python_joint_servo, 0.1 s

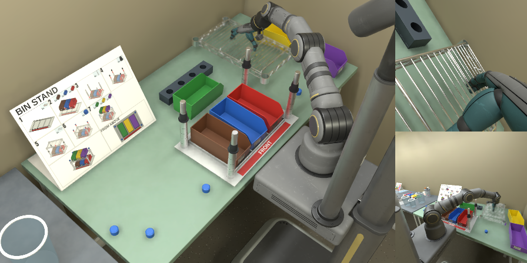R joints 40 63 6 45 24 44 -63, 605 -329 82, 1 -12 -99, 99 16 -1, 81, tips 24 -15 98, 11 97 98, -2 94 101. Torso joints 579. Base. Camera -201 884 1146, 44 -51 -74, -75 -66 1
arm.servo_j([0.692, 1.107, 0.100, 0.788, 0.427, 0.771, -1.106])
arm.gripper.move(0.081)
arm.move_thumb(0.024, -0.015, 0.098)
arm.move_index(0.011, 0.097, 0.098)
arm.move_middle(-0.002, 0.094, 0.101)
torso.move(0.579)
base.move(0.000, 0.000, 0.000)

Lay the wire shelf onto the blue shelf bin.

arm.servo_j([0.691, 1.091, 0.098, 0.794, 0.425, 0.780, -1.100])
arm.move_thumb(0.013, 0.005, 0.098)
arm.move_index(0.013, 0.079, 0.104)
arm.move_middle(0.006, 0.037, 0.062)
